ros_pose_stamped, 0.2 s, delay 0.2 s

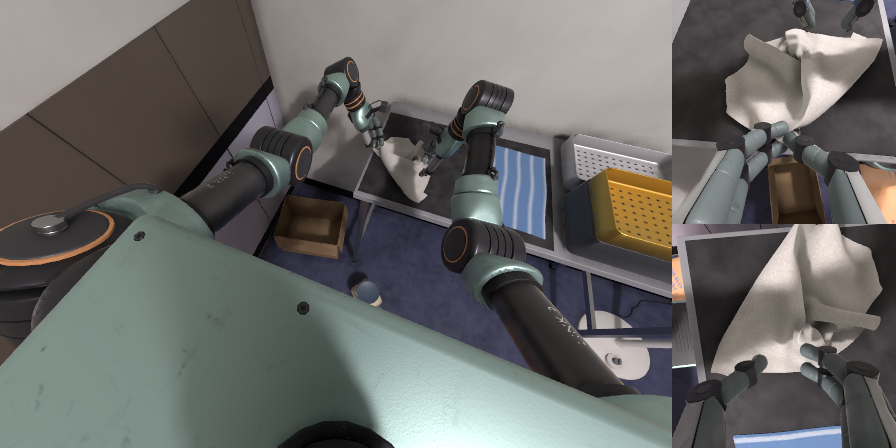R 657 -69 858, 5 22 -97, 100 -5 4, 35, tips 0 -27 146, 12 25 147, -12 26 147. L 705 98 849, 7 -53 -85, -100 -4 -6, 0, tips 0 7 145, 12 -3 145, -12 -3 147. Base. Camera 122 1 1395, 41 18 -89, 37 -93 -2
right_pose: {position: {x: 0.6568, y: -0.0691, z: 0.8580}, orientation: {x: -0.718, y: -0.687, z: -0.096, w: 0.063}}
right_gripper: {position: 0.0352}
right_thumb: {thumb_x: 0.0000, thumb_y: -0.0268, thumb_z: 0.1456}
right_index: {index_x: 0.0115, index_y: 0.0255, index_z: 0.1467}
right_middle: {middle_x: -0.0115, middle_y: 0.0257, middle_z: 0.1467}
left_pose: {position: {x: 0.7047, y: 0.0976, z: 0.8489}, orientation: {x: 0.686, y: -0.673, z: 0.217, w: 0.170}}
left_gripper: {position: 0.0000}
left_thumb: {thumb_x: 0.0000, thumb_y: 0.0072, thumb_z: 0.1446}
left_index: {index_x: 0.0115, index_y: -0.0031, index_z: 0.1453}
left_middle: {middle_x: -0.0115, middle_y: -0.0027, middle_z: 0.1466}
base: {forward: 0.0000, left: 0.0000, turn_left: 0.000}

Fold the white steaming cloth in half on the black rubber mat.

right_pose: {position: {x: 0.6540, y: -0.0731, z: 0.8253}, orientation: {x: -0.724, y: -0.681, z: -0.100, w: 0.047}}
right_gripper: {position: 0.0367}
right_thumb: {thumb_x: 0.0000, thumb_y: -0.0275, thumb_z: 0.1455}
right_index: {index_x: 0.0115, index_y: 0.0265, index_z: 0.1467}
right_middle: {middle_x: -0.0115, middle_y: 0.0267, middle_z: 0.1467}
left_pose: {position: {x: 0.7047, y: 0.0979, z: 0.8484}, orientation: {x: 0.686, y: -0.673, z: 0.217, w: 0.170}}
left_thumb: {thumb_x: 0.0000, thumb_y: -0.0197, thumb_z: 0.1281}
left_index: {index_x: 0.0115, index_y: 0.0155, index_z: 0.1349}
left_middle: {middle_x: -0.0115, middle_y: 0.0190, middle_z: 0.1339}
